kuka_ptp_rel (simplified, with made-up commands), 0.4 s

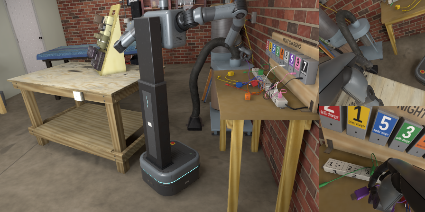R joints 82 75 -115 112 42 -59 149, 592 -313 1007, 20 21 -96, 45 -89 -10, 0, tips 15 40 107, 24 49 110, 6 45 63, -14 43 56. L joints -44 31 64 132 87 -102 -34, 181 521 1112, -21 -4 -98, -92 34 18, 71, tips 17 13 122, 29 -104 124, 6 -44 75, -13 -40 67. Torso joints 807. Base. Camera -1043 -1316 1438, 55 74 -39, 78 -62 -8

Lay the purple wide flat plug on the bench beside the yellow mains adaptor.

R: PTP_REL {A1 -5.73, A2 -11.13, A3 0.81, A4 -11.18, A5 -1.96, A6 -0.46, A7 3.50}
L: PTP_REL {A1 -0.02, A2 -0.05, A3 0.01, A4 0.03, A5 0.00, A6 0.01, A7 -0.03}
